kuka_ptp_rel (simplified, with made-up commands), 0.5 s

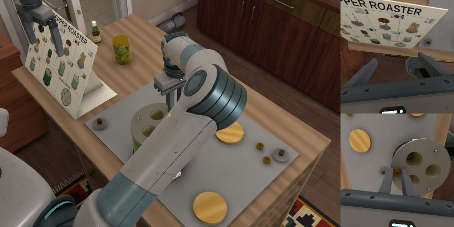R joints 137 22 -137 99 -47 66 162, 591 -158 217, 0 0 -100, -92 39 0, 24. L joints -28 136 37 101 128 -83 34, 542 359 298, 0 0 -100, 0 -100 0, 128. Torso joints 653. Base. Camera -57 -558 1056, 56 36 -75, 54 -84 -1

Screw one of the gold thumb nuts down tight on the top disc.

R: PTP_REL {A1 0.09, A2 0.33, A3 0.04, A4 0.26, A5 0.12, A6 -0.16, A7 0.24}
R: GRIP(39.0)
L: PTP_REL {A1 0.12, A2 -0.06, A3 -0.01, A4 0.14, A5 -0.02, A6 0.00, A7 0.07}
